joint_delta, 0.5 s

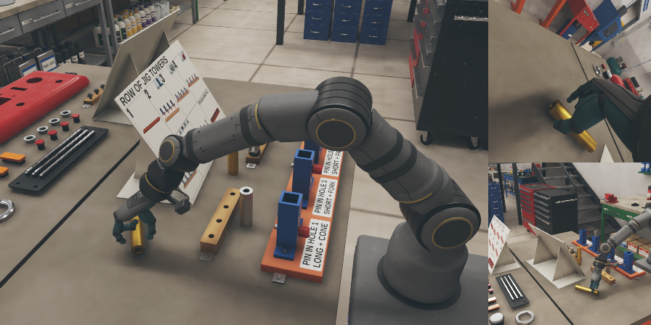R joints -19 39 -24 87 56 31 -69, 615 62 913, 4 -7 -100, 87 50 0, 26, tips 13 12 104, 13 66 105, 5 37 63. Torso joints 531. Base. Camera 220 636 1521, 23 -81 -54, -96 -27 0

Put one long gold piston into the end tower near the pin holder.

R513512518506518482476498t500503500i500497500m500500500 B500500500
